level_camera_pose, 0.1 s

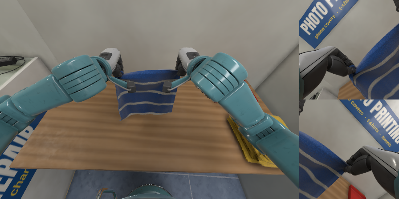R 107 267 356, 0 88 47, 0 -47 88, 0, tips 15 40 125, 22 50 126, 3 47 124. L -109 268 356, 1 88 47, 0 47 -88, 0, tips 17 -38 125, 22 -53 126, 6 -49 125. Base. Head 0 50. Camera 581, 0 77 64, 100 0 0
R527567339500588547500453588000t500500500i500500500m500500500 L473567339501588547500547412000t500500500i500500500m500500500 B500500500 E500500

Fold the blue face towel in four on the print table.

Rt505538480i495474486m502489494 L472567339500588547500547412000t503461480i497528486m499510494
